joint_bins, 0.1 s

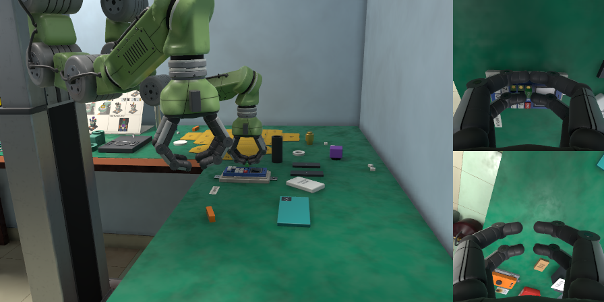R joints 32 -7 76 49 106 164 47, 450 -429 200, 0 0 -100, 90 44 0, 14, tips 18 -15 130, 18 15 130, -18 14 130, -18 -14 130. L joints -13 -12 51 63 46 -128 -122, 475 107 39, -1 0 -100, 100 0 -1, 0, tips 18 8 130, 18 -6 130, -18 -10 131, -18 11 131. Torso joints 699. Base. Camera 614 -1017 398, -17 95 -27, 98 17 -3

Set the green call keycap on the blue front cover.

128 128 128 128 128 128 128 28 128 128 128 128 128 128 128 128 128 128 128 128 128 128 127 128 127 129 128 0 128 128 128 128 128 128 128 128 128 128 128 128 128 128 128 128
